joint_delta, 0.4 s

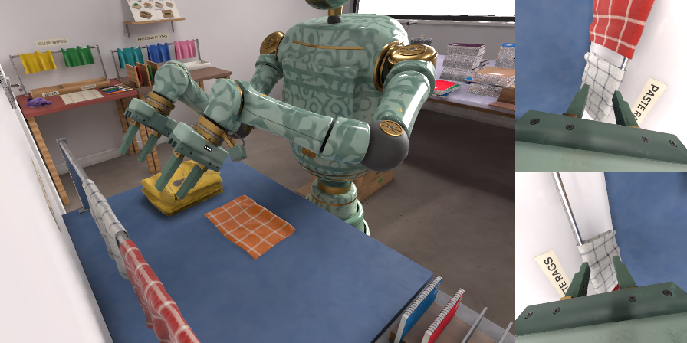R joints 54 -13 -8 90 134 115 59, 661 -108 1054, 68 8 -73, -73 -1 -69, 41. L joints 81 26 -66 91 68 -93 -5, 658 106 1054, 69 -9 -72, 72 1 69, 42. Torso joints 323. Base. Camera 830 616 1376, -52 -69 -50, -78 62 -4

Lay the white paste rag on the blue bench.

R590481562311565330560500 L527433509315466606368499 B500500500
